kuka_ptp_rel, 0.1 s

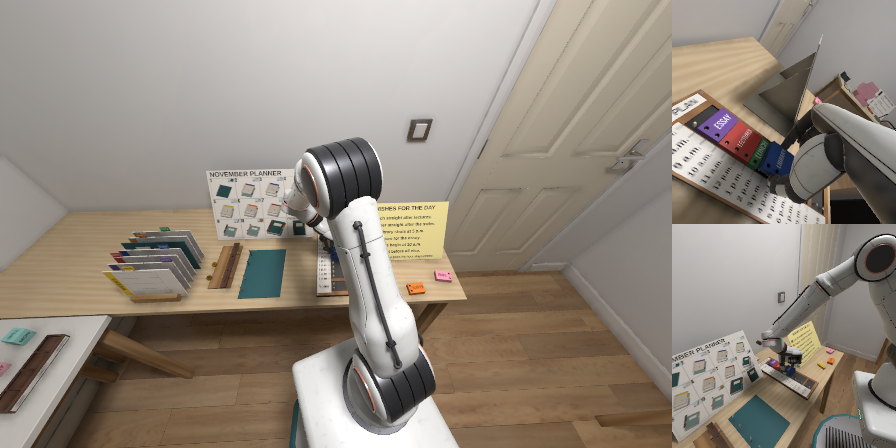R joints -5 30 109 -58 80 111, 524 -83 50, -9 1 -100, -32 -95 2, 33, tips 21 28 177, 22 102 178, 9 63 92, -14 60 82, -31 58 74. Torso joints 475. Base. Camera 16 127 782, 64 -25 -73, -37 -93 0

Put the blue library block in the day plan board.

PTP_REL {A1 -0.01, A2 0.32, A3 -0.09, A4 0.03, A5 -0.23, A6 0.24}
GRIP(18.3)
SET_thumb({thumb_x 0.0, thumb_y -3.0, thumb_z 0.6})
SET_index({index_x -0.5, index_y 3.3, index_z 0.9})
